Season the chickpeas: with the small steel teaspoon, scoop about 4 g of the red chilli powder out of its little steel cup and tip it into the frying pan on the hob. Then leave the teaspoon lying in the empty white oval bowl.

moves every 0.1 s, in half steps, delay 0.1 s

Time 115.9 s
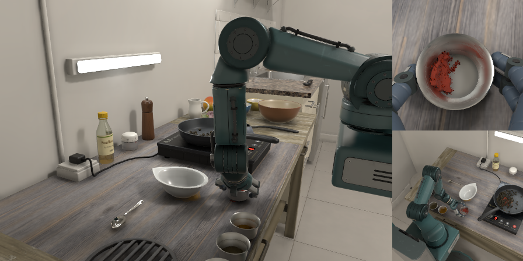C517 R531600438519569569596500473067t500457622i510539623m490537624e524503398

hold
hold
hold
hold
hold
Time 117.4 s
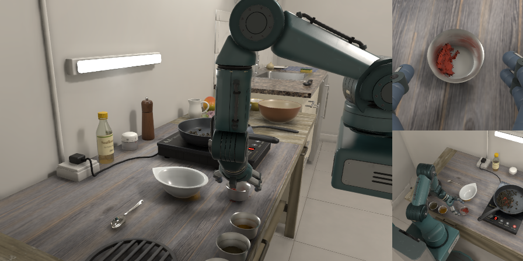C517 R529590431519571568596500473085t500450622i510549623m490549623e528493392

R498458485
R501484496
hold
hold
hold
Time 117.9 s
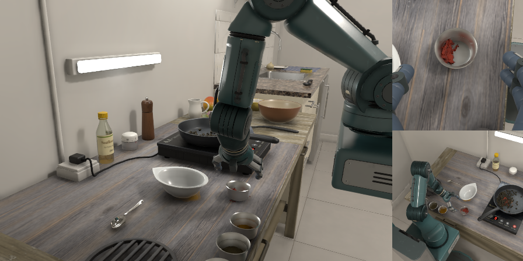C517 R528581427518574565596500473085t500450622i510549623m490549623e534483389

hold
hold
hold
hold
Rt500499500i500501500m500501500
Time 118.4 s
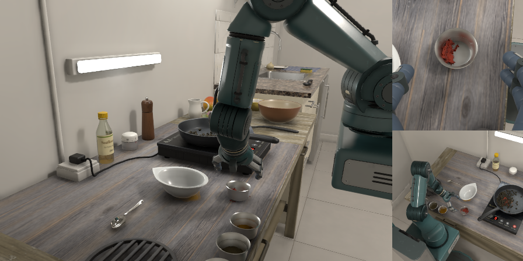C517 R528581428518574565596500473085t500450622i510549623m490549623e534483389

Rt500495501i500505500m500505500
Rt500491501i500510500m500509500
Rt500491501i500512500m500512500
Rt500491500i500509500
Rt500495499
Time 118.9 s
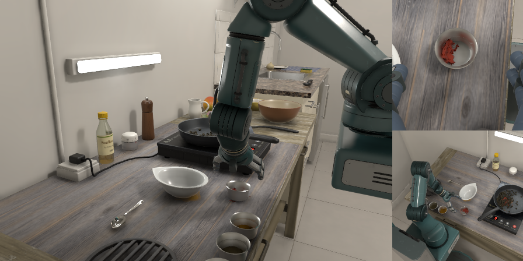C517 R528581428518574565596500473102t500442623i510558623m490558623e534483389

hold
hold
hold
hold
hold
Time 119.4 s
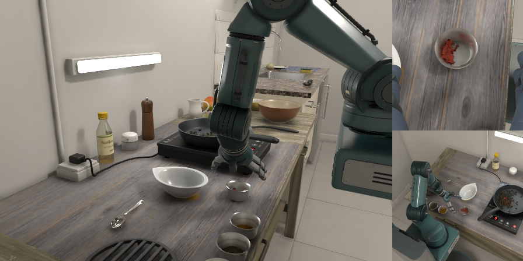C517 R528581427518574565596500473106t500437622i510563623m490563623e534483389

R472498502489502503500t500506500i500494500m500494500
R443498501479502506500t500512500i500488500m500488500
R430498503475502507500t500512500
R430498502474500509500t500510500i500491499m500490499
R431498500474500509500t500507500i500490499m500490499
